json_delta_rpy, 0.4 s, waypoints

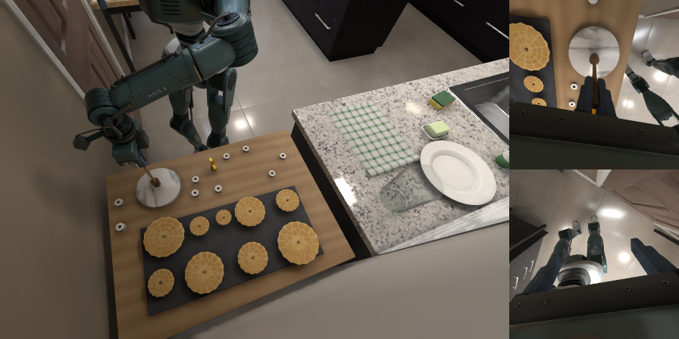R 234 -168 364, 0 0 -100, 0 -100 0, 110. L 553 236 189, 1 -1 -100, -77 -64 0, 7. Base. Camera 709 637 758, -45 -17 -88, -47 88 7

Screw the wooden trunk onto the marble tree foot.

{"right": {"position": {"x": 0.4, "y": 0.0, "z": -0.3}}, "left": {"position": {"x": 0.0, "y": 0.0, "z": -9.1}, "rotation": {"roll": 0.0, "pitch": -0.1, "yaw": 0.0}, "grip": 0.00}, "base": {"forward": -0.1, "left": -0.1, "turn_left": 0.0}}
